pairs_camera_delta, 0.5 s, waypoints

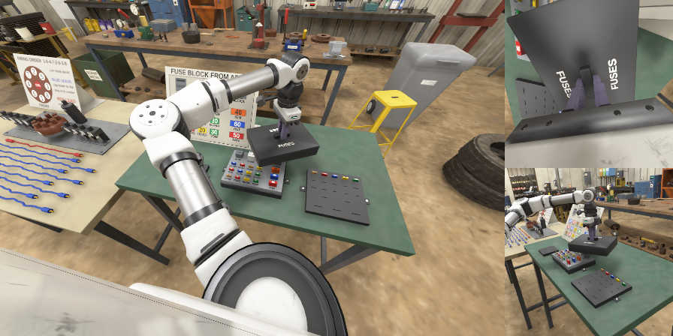R 110 -126 619, 0 63 77, -28 -74 61, 17. Base. Camera 541, 0 -64 -77

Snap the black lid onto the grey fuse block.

position x=-87 y=+60 z=-42 rotation rx=-0.1 ry=+18.4 rz=+22.0 grip=-17 | base forward=+0 left=+0 turn_left=+0.0
